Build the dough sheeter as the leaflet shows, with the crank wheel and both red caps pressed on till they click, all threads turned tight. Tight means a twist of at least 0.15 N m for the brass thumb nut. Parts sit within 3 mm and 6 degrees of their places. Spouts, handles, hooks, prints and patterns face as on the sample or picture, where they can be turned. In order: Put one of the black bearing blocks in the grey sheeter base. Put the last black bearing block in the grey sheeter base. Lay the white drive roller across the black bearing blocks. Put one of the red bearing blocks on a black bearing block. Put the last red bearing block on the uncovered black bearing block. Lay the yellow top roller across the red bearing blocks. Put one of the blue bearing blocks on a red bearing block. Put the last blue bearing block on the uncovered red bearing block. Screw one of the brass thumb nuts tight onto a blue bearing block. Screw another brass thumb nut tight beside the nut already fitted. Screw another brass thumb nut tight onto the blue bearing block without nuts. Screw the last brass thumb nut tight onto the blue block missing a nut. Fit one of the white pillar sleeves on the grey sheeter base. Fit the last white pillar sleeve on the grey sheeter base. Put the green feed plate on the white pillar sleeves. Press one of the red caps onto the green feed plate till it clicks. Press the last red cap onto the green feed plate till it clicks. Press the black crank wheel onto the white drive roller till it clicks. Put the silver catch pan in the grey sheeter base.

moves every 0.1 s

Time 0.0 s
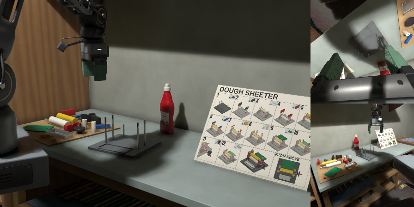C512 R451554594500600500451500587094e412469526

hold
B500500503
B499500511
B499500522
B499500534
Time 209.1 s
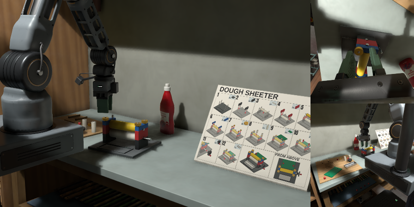C512 R456587620501600501515499599033e426470577

R494497515500482500500
R494500515500481500500
R494501515500481500500
R494502515500481500500
R494503515500481500500
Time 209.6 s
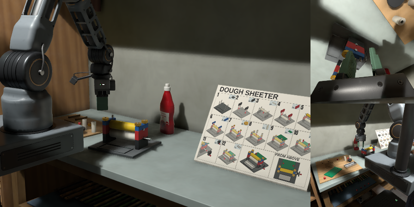C512 R452588628501600500480500598033e425471581

R494502516500482500500
R494502515500482500500
R494502515500481500500
R494502515500481500500
R494502516500482500500
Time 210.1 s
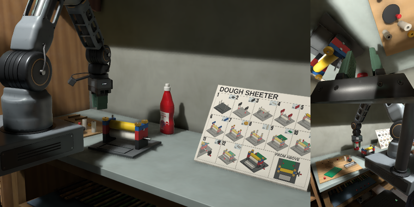C512 R449589637501600500447500585033e425474586

R495502515500482501500
R494502515500481501500
R494502515500481500500
R494502515500482500500
R494502516500482500500
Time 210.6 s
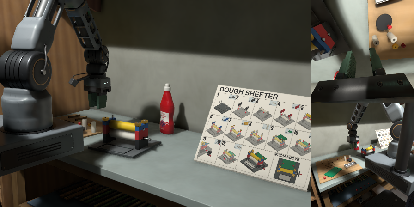C512 R446590645500600500421500561033e424477591

R494502515500482500500
R494502515501481500500
R495502516501481500500
R495502515500482500500
R494502515500482500500
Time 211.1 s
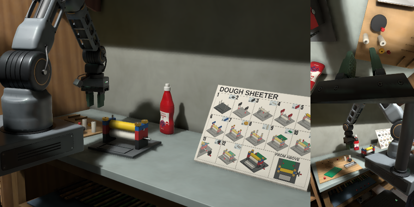C512 R443591654500600500405500530033e423480597

R494502515500481500500
R494502515500481500500
R494502515500482500500
R494502515500482500500
R494502515500481500500
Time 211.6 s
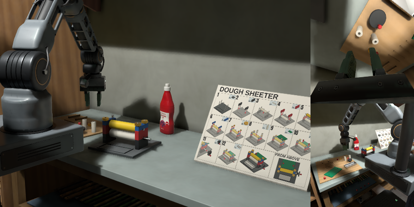C512 R439592662500600500400500495033e422484602

R494503515500481500500
R494504515500482500500
R495505515501482500500
R495506514501481500500
R494507514500481500500
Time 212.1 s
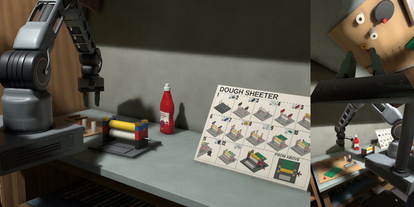C512 R436595670500600500408500460033e421488607

R495511513500482500500
R495514512500482500500
R496518510500483500500
R497522508500484500500
R498521505500488500500
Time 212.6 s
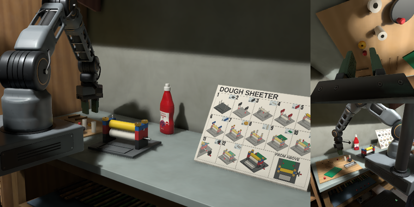C512 R434605675500600500425500434033e420496613

R499517503501493500500
R500510501501496500500
R500505500
hold
hold
hold
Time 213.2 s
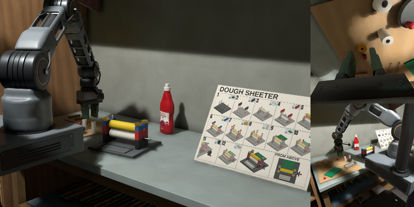C512 R434609676500600500429501430033e421499616

R501505500
R500510500
R500514499
R500515499
R500513500
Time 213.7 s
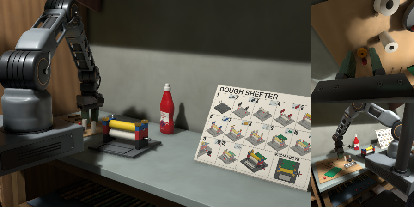C512 R434613676500600500429501430033e421503617

R500508501500500500478
R500504500
hold
R500501500
hold
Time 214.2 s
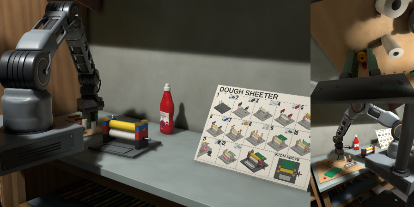C512 R434617676500600500429501430021e421504618

hold
hold
hold
R500494500
R501486498500499500500
R504478492500495500500
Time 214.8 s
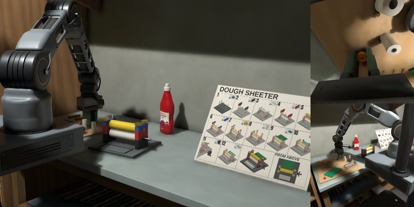C512 R434614676500600500429501429020e421502617

R508475485500489500500
R510478480500485500500
R511484477500483500500
R512488476499483500500
R512489475499482500500
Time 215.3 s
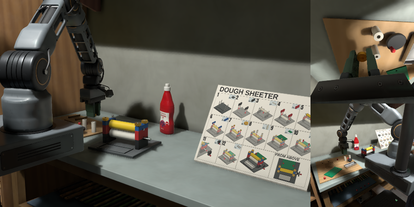C512 R439603665500600500450501413020e423491609

R513489475500482500500
R512489476500482500500
R512489476499482500500
R512490476499482500500
R513490476500483500500
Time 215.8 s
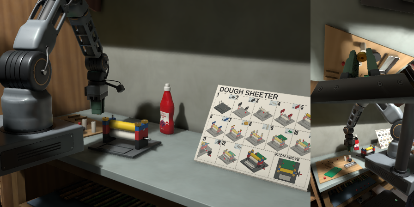C512 R446598652500600500483500402020e426483600

R513489476500483500500
R512489475500482500500
R512489475500482500500
R512489476500482499500
R512490476499482499500
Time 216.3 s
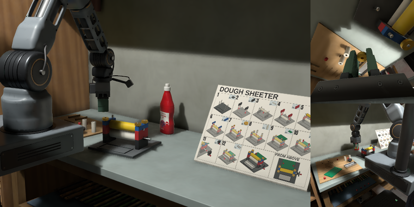C512 R453592638501600501516501401020e427476589

R512490476499482500500
R512491476500483500500
R511493478500485500500
R509496482500487500500
R506500489500491500500
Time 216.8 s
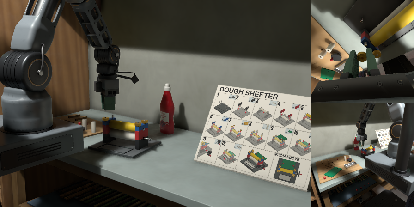C512 R458588626500600500545500410020e428472581

R503503494500495500500
R501503497
R501502499
hold
R500500500
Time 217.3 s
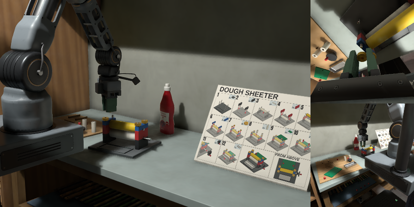C512 R459589625500600500549500413020e428472581

hold
hold
R504500502
R507501504
R507504504
R504507502
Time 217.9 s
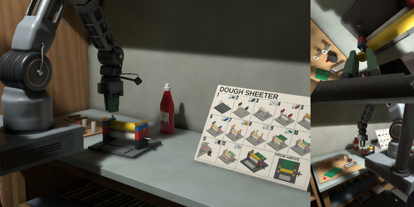C512 R462589626500600500548500412020e430473582

R502508501
R501508501
R500508500
R500508500
hold
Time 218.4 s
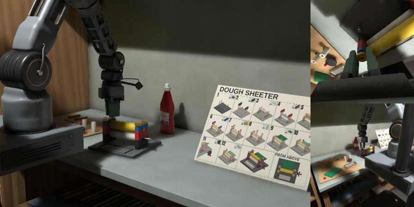C512 R462594626500600500548500413020e432475585

R500501500
hold
hold
R500501500500522500504
R500501500500544500500
R500501500500553500500
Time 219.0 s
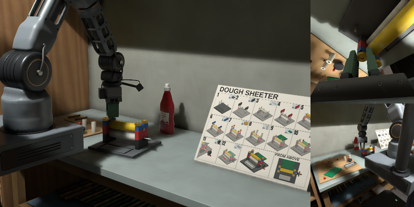C512 R462594626501600500528500404020e432475585

R500501500500555500500
R500501500500555500500
R500501500500554500500
R500501500500554500500
R501501500500555500500
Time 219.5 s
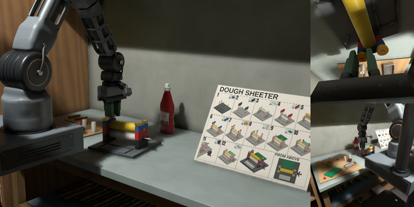C512 R462594626501600500434501425020e432475585

R501501500500555500500
R501501500500554500500
R500501500500554500500
R501501500501555500500
R501501500501555500500
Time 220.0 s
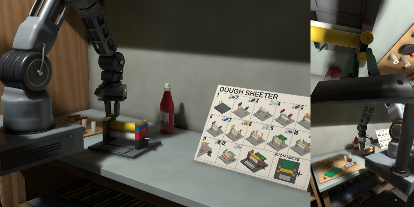C512 R462594626501600500404500526020e432475585

R501501500500555500500
R500501500500554500500
R500501500500554500500
R500501500500554500500
R500501500500554500500
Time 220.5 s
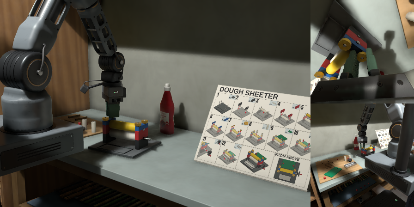C512 R462594626501600500472500596020e432475585

R500501500500554500500
R500501500501554500500
R500501500501554500500
R500501500500555500500
R500501500500554500500
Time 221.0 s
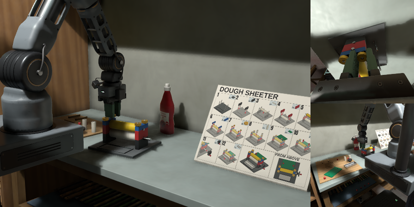C512 R462594626501600500566500575020e432475585

R500501500500554500500
R500501500500554500500
R500501500500554500500
R500501500500554500500
R500501500500550500510
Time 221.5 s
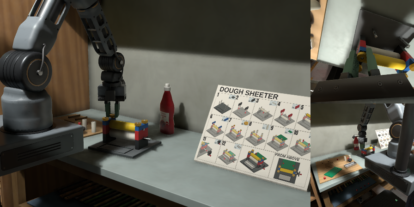C512 R462594626500600500599500483020e432475585

R500501500500532500509
hold
hold
hold
hold
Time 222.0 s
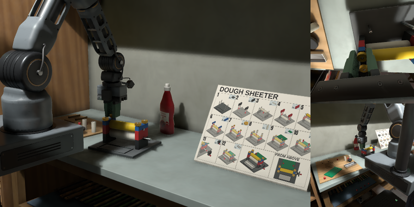C512 R462594626500600500590500456020e432475585

hold
hold
R500500500500496500500
R500500500500478500500
R501500500500458500500
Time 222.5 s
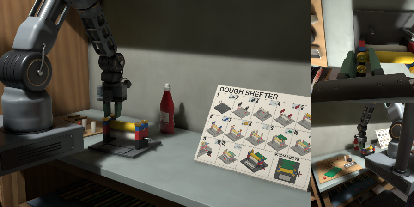C512 R462595626500600500597500478029e432476585

R501499501500449500500
R501499501500448500500
R500500500500447500500
R500500500500447500500
R500500500500447500500
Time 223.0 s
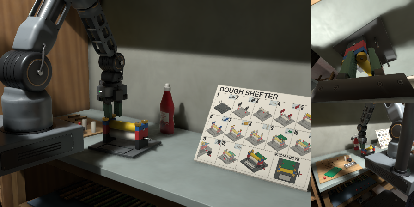C512 R462594626501600500573499569029e432476585

R500500500500447500500
R500500500500447500500
R500500500500447500500
R500500500500447500500
R500500500500447500500
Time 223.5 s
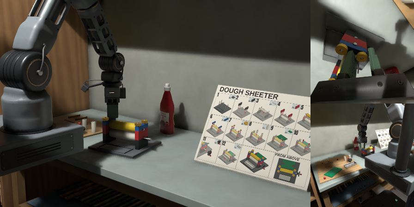C512 R462594626501600500482500598029e432476585

R500500500500447500500
R500500500500447500500
R500500500499447500500
R500500500499447500500
R500500501500447500500
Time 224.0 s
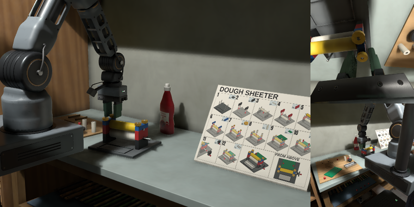C512 R462594626500600500412500547029e432476585

R500500500500447500500
R500500500500447500500
R500500500500447500500
R500500500500448500500
R500500500500447500500
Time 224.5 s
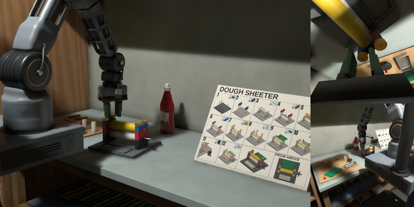C512 R462594626500600500417500444029e432476585

R500500500500447500500
R500500500500447500500
R500500499500447500500
R500500499500447500500
R500500500500447500500
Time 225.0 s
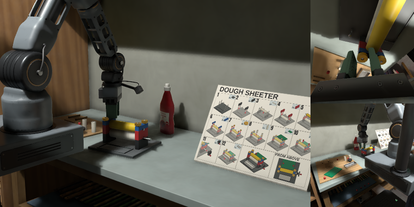C512 R462594626500600500502500400029e432476585

R500500500500447500500
R500500500500447500500
R500500499500451500500
R500500499500469500500
hold
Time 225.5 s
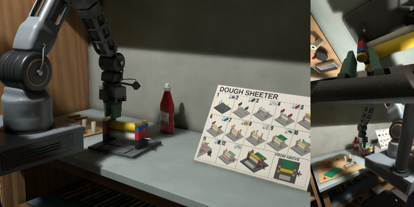C512 R462595626500600500571500429029e432476585

hold
R500500500500500500485
hold
hold
hold
hold
